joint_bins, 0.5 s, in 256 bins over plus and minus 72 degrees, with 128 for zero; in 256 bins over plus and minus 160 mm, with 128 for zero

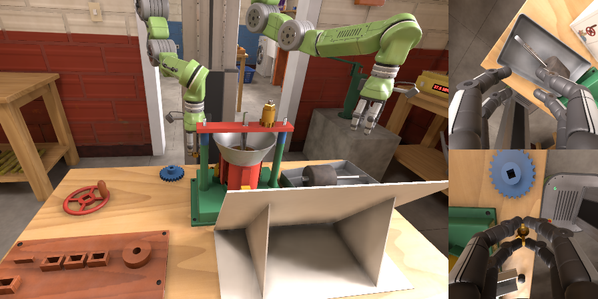R joints -22 -29 43 78 143 113 -18, 364 -81 82, 1 0 -100, -100 -6 -1, 0, tips 19 -8 147, 18 7 147, -18 8 146, -18 -8 146. L joints 31 -6 69 39 135 127 -125, 473 431 220, 0 0 -100, 65 -76 0, 33, tips 19 25 147, 18 -25 147, -18 -24 147, -18 25 146. Torso joints 801. Base. Camera 1051 -90 490, -85 14 -50, 13 99 5

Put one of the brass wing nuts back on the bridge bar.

128 116 163 132 99 174 100 0 128 128 128 128 128 128 128 128 128 128 128 128 128 128 128 128 128 128 128 68 128 128 128 128 128 128 128 128 128 128 128 128 128 128 128 128
